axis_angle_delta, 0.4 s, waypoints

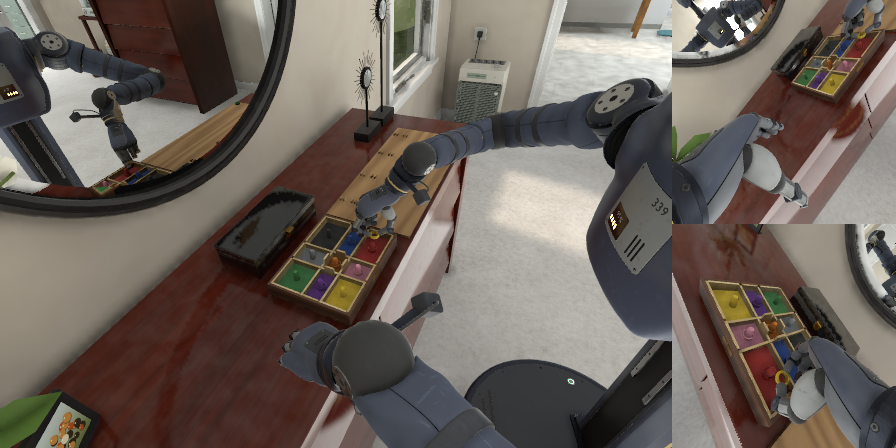R 526 -197 834, 0 0 -100, 96 26 0, 9, tips 18 29 107, 18 63 108, 7 45 64, -10 42 57, -22 41 52. L 539 226 951, 0 0 -100, -77 64 0, 96, tips 15 12 123, 21 -106 124, 4 -106 125, -13 -107 122, -28 -104 102. Base. Camera 443 475 1461, 19 -73 -65, -98 -18 -9

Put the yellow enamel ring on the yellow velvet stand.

right position: 3.7 11.8 0.0; rotation: 0.03 -0.01 1.00 19.7; gripper: 0.0; thumb: 0.0 0.3 -0.2; index: 0.1 -0.5 -0.2; middle: 0.0 0.0 0.1; ring: 0.0 0.0 0.0; little: 0.0 0.0 0.0
left position: 0.0 0.0 0.0; rotation: -0.90 0.42 -0.09 0.1
base: 0.0 0.0 0.0
